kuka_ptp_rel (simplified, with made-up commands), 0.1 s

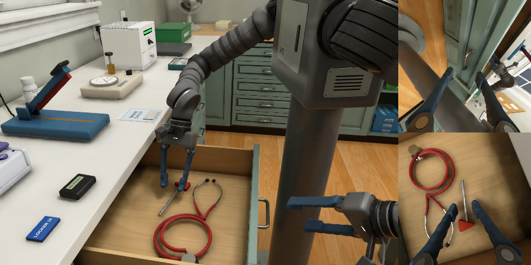R joints 53 21 -84 107 -157 83 -5, 428 80 48, 17 37 -91, 91 -40 0, 38. L joints -62 0 47 134 -110 96 -9, 127 291 108, 54 -65 -53, 60 -14 79, 60. Camera 383 776 588, -4 -88 -47, -100 6 -2

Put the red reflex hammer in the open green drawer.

R: PTP_REL {A1 1.74, A2 0.38, A3 0.73, A4 1.91, A5 0.91, A6 2.03, A7 0.25}
R: GRIP(42.4)
